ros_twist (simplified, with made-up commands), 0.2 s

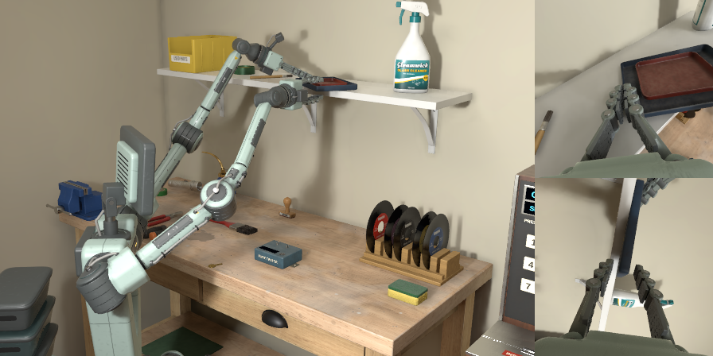R 657 325 539, 67 74 1, 0 0 100, 40. L 648 524 553, 88 20 -42, 22 -97 0, 2. Camera 367 -1610 824, 7 96 -28, 100 -7 0

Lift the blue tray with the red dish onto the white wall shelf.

right_twist: {linear: {x: -0.011, y: -0.011, z: 0.000}, angular: {x: 0.00, y: 0.00, z: 0.00}}
right_gripper: {position: 0.042}
left_twist: {linear: {x: 0.000, y: 0.000, z: 0.000}, angular: {x: 0.00, y: 0.00, z: 0.00}}
left_gripper: {position: 0.000}
